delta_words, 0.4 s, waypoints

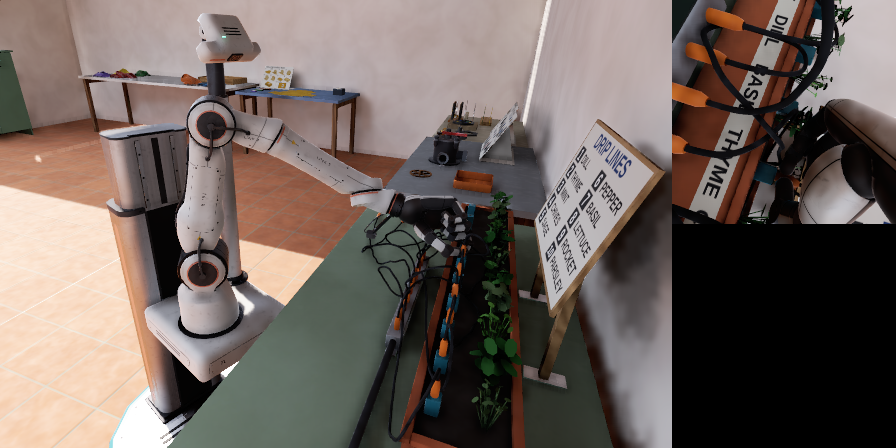R 334 474 855, 53 37 -76, 83 -4 56, 0, tips 23 54 154, 26 80 157, 9 63 92, -14 60 82, -31 58 74. Base. Camera 1420, 1 43 90, 100 -3 0

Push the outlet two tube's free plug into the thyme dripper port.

R right 0 open 6t501493500i499506499m500499513r500497511l501497509 B500500500
